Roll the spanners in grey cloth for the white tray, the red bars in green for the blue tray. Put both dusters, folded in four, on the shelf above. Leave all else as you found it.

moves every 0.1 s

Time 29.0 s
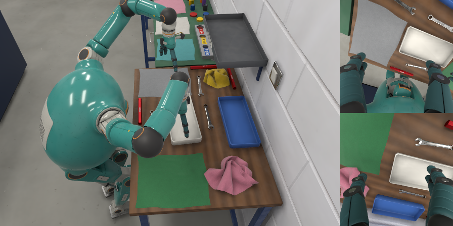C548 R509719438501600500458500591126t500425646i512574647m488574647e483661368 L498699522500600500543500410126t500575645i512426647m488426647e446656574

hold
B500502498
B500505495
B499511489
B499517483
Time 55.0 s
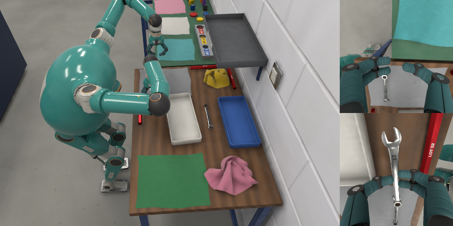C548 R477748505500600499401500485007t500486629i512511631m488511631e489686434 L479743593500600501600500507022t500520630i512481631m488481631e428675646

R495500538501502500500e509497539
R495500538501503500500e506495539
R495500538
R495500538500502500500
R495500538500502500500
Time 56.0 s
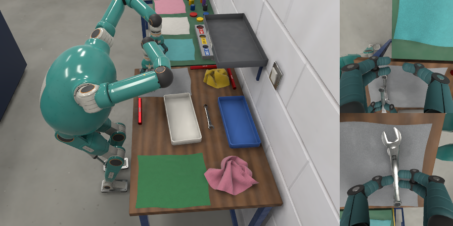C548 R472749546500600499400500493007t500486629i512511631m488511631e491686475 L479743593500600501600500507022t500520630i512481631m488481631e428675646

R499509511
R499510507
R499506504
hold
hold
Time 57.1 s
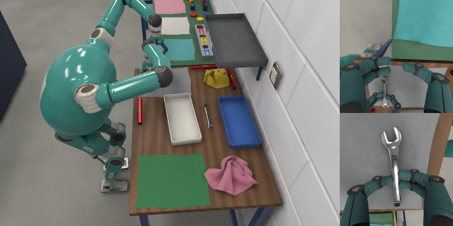C548 R472755549500600500400500495007t500486629i512511631m488511631e491689477 L479743593500600500600500507022t500520630i512481631m488481631e428675647

R500504500
R500504500
R500504500
R500503500
hold
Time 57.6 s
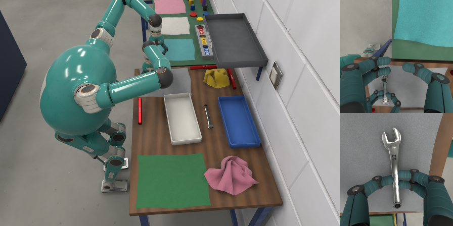C548 R472757549500600500400500495007t500486630i512511631m488510630e491690477 L479743593500600500600500507022t500520630i512481631m488481631e428675647

hold
R500501500t500502499i500498499m500498499
Rt500501500i500500501m500500501
Rt500499500i500502500m500502500
Rt500497500i500503500m500503500
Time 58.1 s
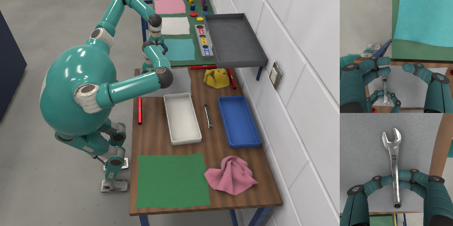C548 R472757549500600500400500495008t500486630i512511631m488511630e491691477 L479743593500600500600500507022t500520630i512481631m488481631e428675647

Rt500495500i500505500m500505500
Rt500493500i500508500m500508500
Rt500496499
hold
hold
hold
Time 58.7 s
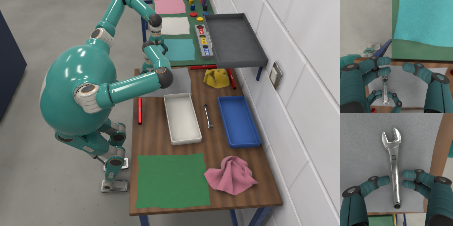C548 R472757549500600500400500495023t500479629i512520631m488520630e491691477 L479743593500600500600500507022t500520630i512481631m488481631e428675647

hold
Rt500500501
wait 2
R500494500
R500487500
R500482500
R501480499
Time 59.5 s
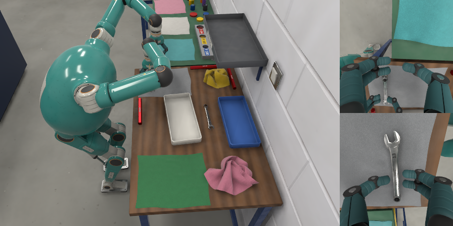C548 R472751549500600500400500495023t500479630i512520631m488520630e491688477 L479743593500600500600500507022t500520630i512481631m488481631e428675647

R504479496
R509481492e499487490
R516487485499500499500
R523493478
R529496472500499498500
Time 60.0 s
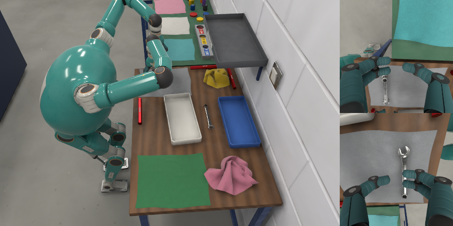C548 R480744541501600500400501495023t500479630i512520631m488520630e491684469 L478743593500600500600500507022t500520630i512481631m488481631e428676647

R534497468
R535497466500499498500
R535497466500499498500e499499464
R536497466500499498500 Le499497500
R536497466500499498500
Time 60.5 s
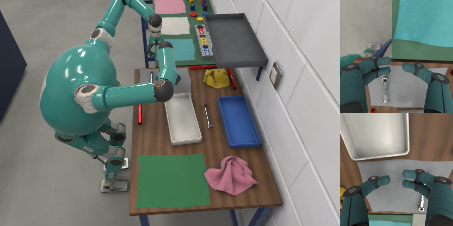C548 R497742524504600500400504493023t500479630i512520631m488520630e492684449 L478743593500600500600500507022t500520630i512481631m488481631e427676647

R537497466500499498500
R537498466500499498500
R536497466
R535499466500500498500
R534501467500499497500
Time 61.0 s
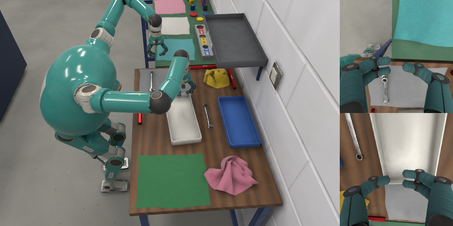C548 R519741503508600501401508492023t500479630i512520631m488520630e489686434 L479743593500600500600500507022t500520630i512481631m488481631e427675646

R532503468500499497500
R531504469500499497500e494502483
R530506469500500497500e494502484
R529506469500500497500
R528508470500499497500
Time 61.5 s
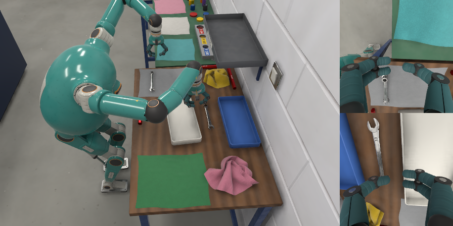C548 R534744488513599501401513491023t500479630i512520631m488520630e486688425 L479743593500600500600500507022t500520630i512481631m488481631e427674646

R524508477
R521510483
R516514491499500501500
R513517497499500503500
R510516500500500504500
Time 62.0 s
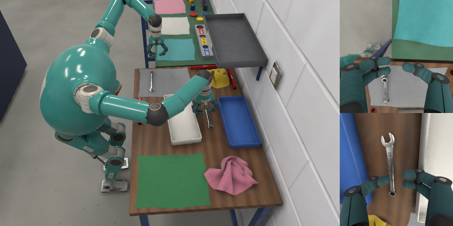C548 R545751479511599500401511490023t500479630i512520631m488520630e486693425 L479743593500600500600500507022t500520630i512481631m488481631e427674646

R508512501500500503500
R504507500
hold
hold
hold
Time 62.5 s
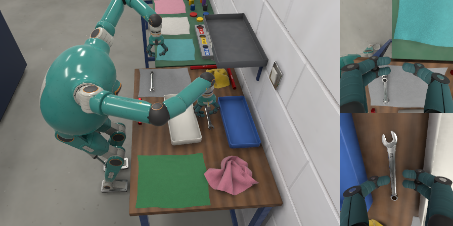C548 R546754479509600500401509490023t500479630i512520631m488520630e488695427 L479743593500600500600500507022t500520630i512481631m488481631e427674646

R503502501500501502500
R505505501500501504500
R505507501499501505500
R504507500499500504500
R503506500500500503500
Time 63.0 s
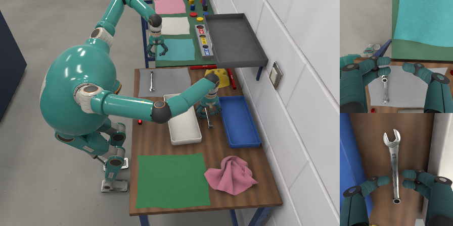C548 R548756480503600500400502491023t500479630i512520631m488520630e490697431 L479743593500600500600500507022t500520630i512481631m488481631e427674646

R501505500
R501505500
R500505500500500500500
R500505500500500501500
R500504500
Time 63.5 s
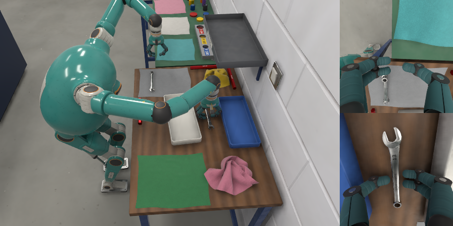C548 R548759480501600500400501491023t500479630i512520631m488520630e490699432 L479743593500600500600500507022t500520630i512481631m488481631e427674646

R500503500
hold
hold
Rt500505500i500495500m500495500
hold
R500502500i500495500
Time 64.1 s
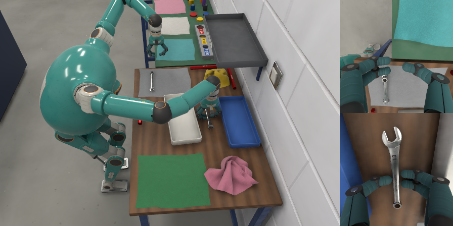C548 R548760480500600500400500491017t500482630i512517631m488517630e490699432 L479743593500600500600500507022t500520630i512481631m488481631e427674646

Rt500503500i500495500m500495500
Rt500503500i500495500m500495500
Ri500495500
Rt500499500i500495500m500495500
Rt500500499i500500499m500500499
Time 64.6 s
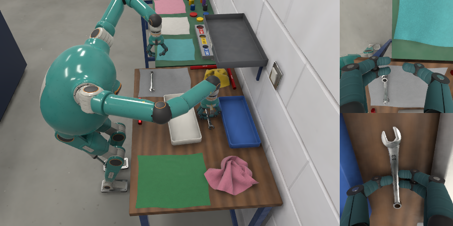C548 R548760480500600500400500491009t500484630i512511631m488511631e490699432 L478743593500600500600500507022t500520630i512481631m488481631e427674646

Rt500502498i500499499m500499499
hold
Rt500504499i500498500m500498500
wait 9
R500498500
R500495500e500493501
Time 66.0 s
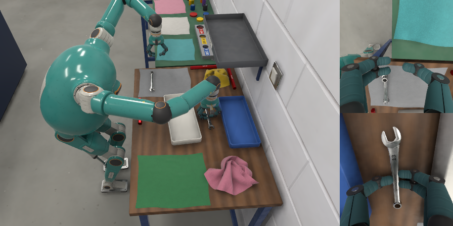C548 R548760480500600500400500491008t500486629i512511631m488511630e490699432 L478743593500600500600500507022t500520630i512481631m488481631e427674646

R498492500500500499500
R496490500500500497500t500503499i500497499m500497499
R495489500500500495500i500496498m500496498
R495489499500501495500t500504499
R494490499501501495500
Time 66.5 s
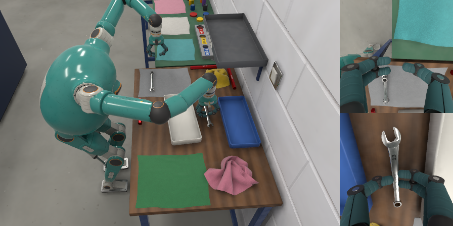C548 R546755479506600500401506491007t500486630i512510631m488510631e488695429 L479743593500600500600500507022t500520630i512481631m488481631e427675646

R494491500501500496500t500504498
R496494500
R499498500500500499500
R500500500
hold
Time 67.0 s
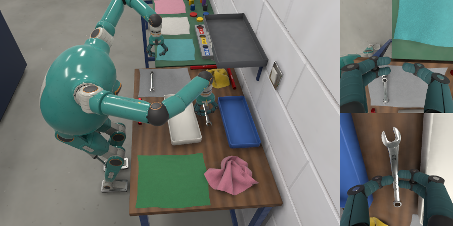C548 R545752479510599500401510492007t500486630i512511631m488510631e487693425 L479743593500600500600500507022t500520630i512481631m488481631e427675646

R499499500
R496496501500500499500
R492491503500500498500
R488486505500500497500
R484483507500500497500
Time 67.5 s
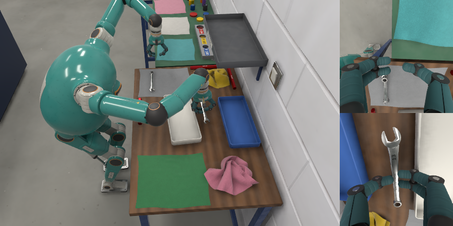C548 R541748481514599500401514492007t500486630i512511631m488510631e486691424 L479743593500600500600500507022t500520630i512481631m488481631e427675646

R481484510500500497500
R479487514
R476493520
R473498525500500502500e503495509
R473500527e504495511
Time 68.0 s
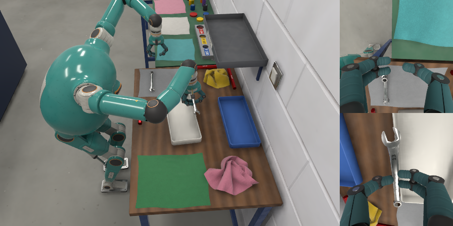C548 R530743490516599500402516492007t500486630i512511631m488510631e485688424 L479743593500600500600500507022t500520630i512481631m488481631e427674646

R472500527500501502500e505497513
R472501527500501503500e506497516
R473500526500501503500
R473500526500500503500
R473501527500500503500
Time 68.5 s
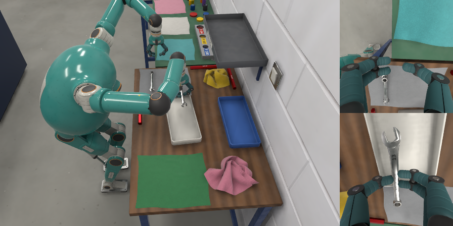C548 R515743505511599500401511493007t500486630i512511631m488510631e488686432 L479743593500600500600500507022t500520630i512481631m488481631e427674646

R473500527500500502500
R473501527500501502500
R473501526500501503500
R472500527e504497524
R473500527500500502500e503495527
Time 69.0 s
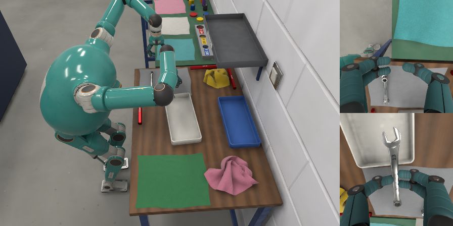C548 R499744521507600500400507494007t500486630i512511631m488510631e491686445 L479743593500600501600500507022t500520630i512481631m488481631e428675646

R473501526500500502500e502495526
R473501526500500503500
R473500526
R473500527500501502500
R473501527500501502500
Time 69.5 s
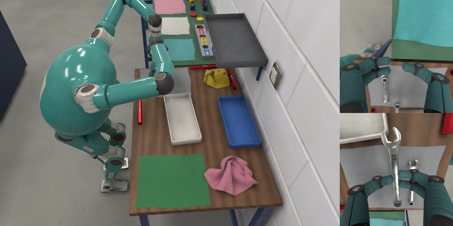C548 R485744534503600500400503494007t500486630i512511631m488510631e492684460 L479743593500600501600500507022t500520630i512481631m488481631e427675646

R475501525500501502500
R477501523500500502500
R482504519501500502500
R487508514
R491511510
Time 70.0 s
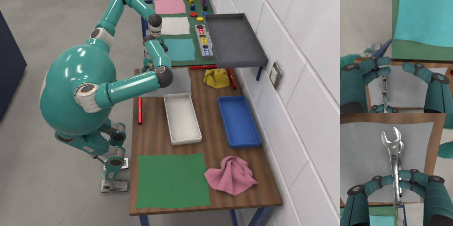C548 R474747546500600500400500495007t500486630i512511631m488510631e491686473 L479743593500600501600500507022t500520630i512481631m488481631e427675646

R494512508e499503509
R495512506
R497511505500501500500
R498507503
R499502501500500500500
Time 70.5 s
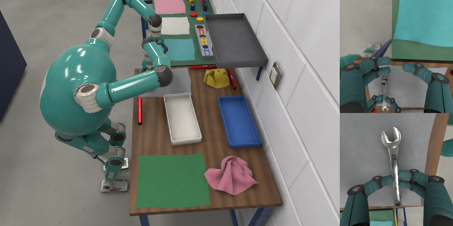C548 R472752549500600500400500496007t500486630i512510631m488510631e491688477 L479743593500600500600500507022t500520630i512481631m488481631e427675646

hold
hold
R500501500
R501503500
R500505500
R500505500
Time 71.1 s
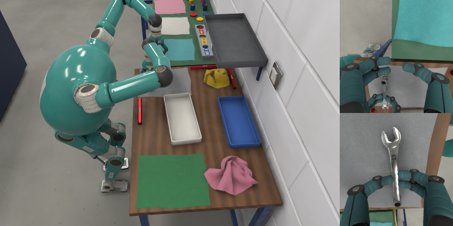C548 R472753549500600500400500496007t500486630i512510631m488510631e491689477 L479743593500600500600500507022t500520630i512481631m488481631e427675646

R500505500
R500504500
R500503500
hold
hold
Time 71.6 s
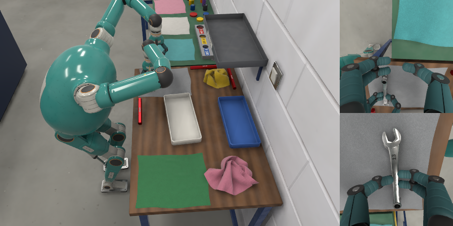C548 R472755549500600500400500496007t500486630i512510631m488510630e491690477 L479743593500600500600500507022t500520630i512481631m488481631e427675646

hold
Rt500504498i500498499m500498500
Rt500501499i500499500m500499500
Rt500499500i500501500m500501500
Rt500497500i500502500m500502500
Rt500496500i500504500m500504500
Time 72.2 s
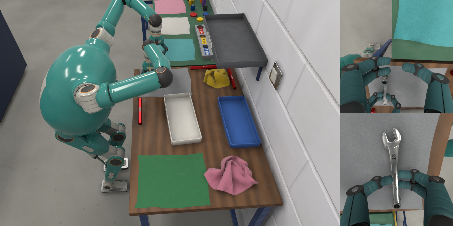C548 R472755549500600500400500496010t500484630i512511631m488511630e491690477 L479743593500600500600500507022t500520630i512481631m488481631e427675646

Rt500495500i500505500m500505500
Rt500495500i500507500m500507500
Rt500497500i500506500
hold
hold
hold
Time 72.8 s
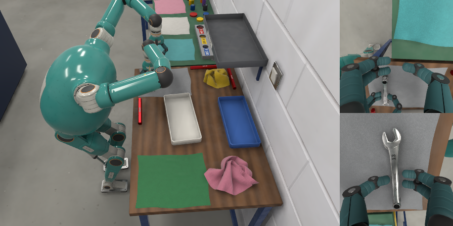C548 R472755549500600500400500496023t500479630i512519631m488519630e491690477 L479743593500600500600500507022t500520630i512481631m488481631e427675646

hold
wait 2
R500495500
R500489500
R501485499
R501484498
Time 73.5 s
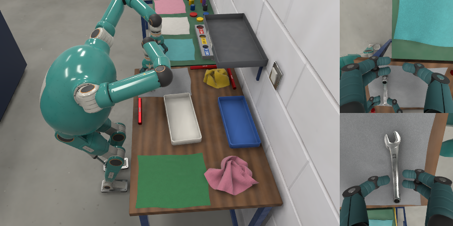C548 R472750549500600500400500496023t500479630i512519631m488519630e491688477 L479743593500600500600500507022t500520630i512481631m488481631e427675646

R501484494
R502487488
R503490478e502492479
R504491470e502491471
R506492463500499500500
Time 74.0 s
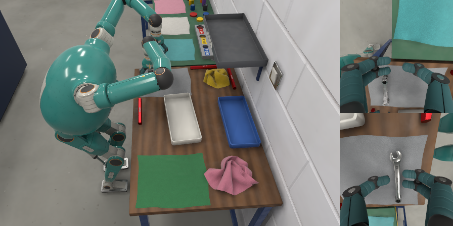C548 R473744540500600500400500495023t500479630i512519631m488519630e491683467 L479743593500600500600500507022t500520630i512481631m488481631e427675646

R506492459
R507490458
R507492459499499501500
R506493463
R504493469e493495468
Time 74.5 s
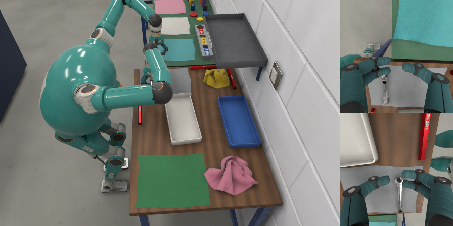C548 R477740518500600500400500494023t500479630i512519631m488519630e491683445 L479743593500600500600500507022t500520630i512481631m488481631e427675646

R504494476
R503496483
R501499490
hold
hold
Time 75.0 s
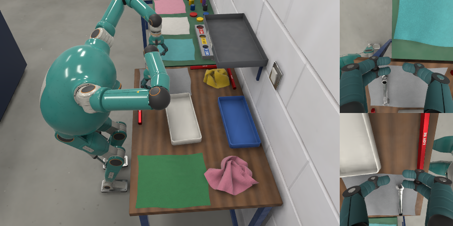C548 R478738510500600500400500494023t500479630i512519631m488519630e488682436 L479743593500600500600500507022t500520630i512481631m488481631e427675646

hold
B499502500
B496507499
B492514499
B488521498
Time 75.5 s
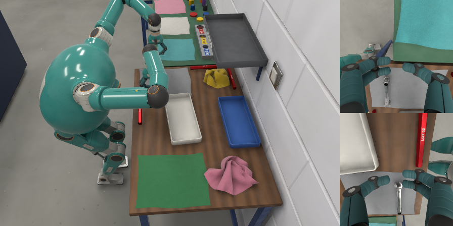C548 R476738512500600500400500494023t500479630i512519631m488519630e486682439 L477743595500600501600500506022t500520630i512481631m488481631e426675649

B485527498
B483531498
B482533497
B483532497
B484530497
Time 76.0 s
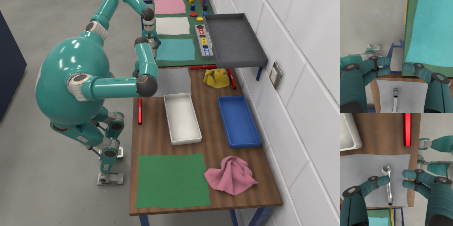C548 R465738527500600500400500495023t500479630i512519631m488519630e475682453 L467743610500600500600500505022t500520630i512481631m488481631e417675664

B485527498
B488522498
B492515499
B496508499
hold
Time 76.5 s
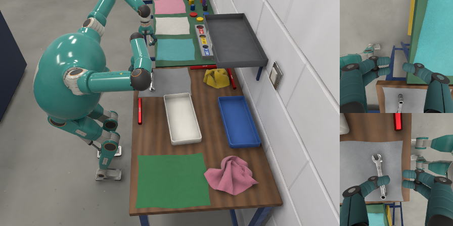C548 R459738537500600500400500496023t500479630i512519631m488519630e468682463 L461743620500600500600500505022t500520630i512481631m488481631e411675674

hold
hold
hold
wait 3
Li500499500m500499500
Lt500507507i500492507m500492507
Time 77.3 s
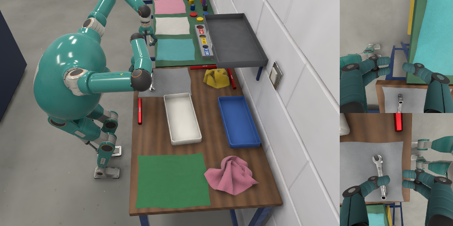C548 R459738537500600500400500496023t500479630i512519631m488519630e469682463 L462743619500600500600500505022t500520630i512481631m488481631e412675674

Lt500524516i500475516m500475516
Lt500540516i500462516m500461516
Lt500543509i500458509m500458509
Lt500529502
Lt500518498i500483499m500483499
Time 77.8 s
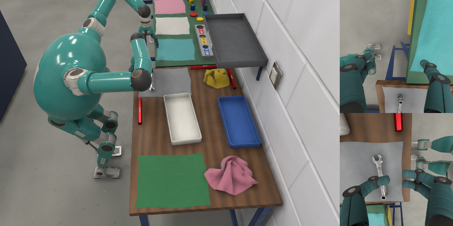C548 R459738537500600500400500496023t500479630i512519631m488519630e468682463 L462743619500600500600500505107t500563648i512439649m488439649e411675674

Li500491498m500491498
hold
Rm500501501
Rt500493507i500507507m500508507
Rt500476516i500525516m500526516
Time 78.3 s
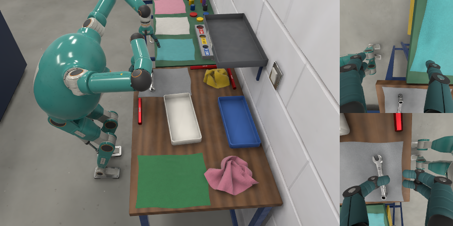C548 R459738537500600500400500496026t500477631i512521632m488521632e468682463 L462743619500600500600500505126t500575646i512426647m488426646e411675674

Rt500461516i500538516m500539516
Rt500457509i500542509m500542509
Rt500472502
Rt500482498i500516499m500516499
Rt500493498i500509498m500509498
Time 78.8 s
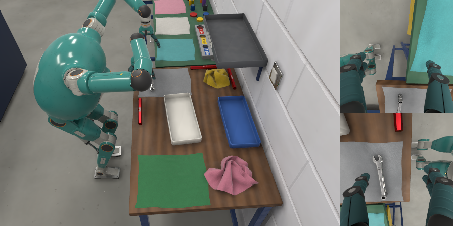C548 R459738537500600500400500496123t500429647i512569648m488569648e468682463 L462743619500600500600500505126t500575646i512426647m488426646e411675674

Rm500505499
Rt500501499i500501499m500501499 L500500499t500495500i500505500m500505500
R500501499t500503501i500497501m500497501 L499500494
R500501498t500504500i500496500m500496500 L498500488t500496500i500505500m500505500
R500502497t500502501i500498501m500498501 L498500485t500496500i500503500m500504500
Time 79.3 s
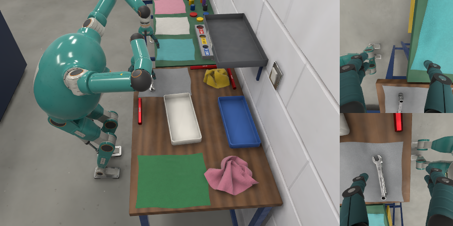C548 R459738536500600500400500496125t500428646i512570647m488571647e468682462 L461743617500600500600500505122t500570646i512432647m488431647e413674673

Rt500504501i500497501m500497501 L499500485t500498501m500502501
R500502498t500503499i500497499m500496499 L499500485t500495501i500504501m500505501
R500502497m500497499 L499500485t500497500i500504500m500504500
R500502497500499500500t500502499i500498499m500498499 L498500485t500497499i500504500
R500501498t500503500i500496500m500496500 L498500485500499500500t500498499i500503499m500503499
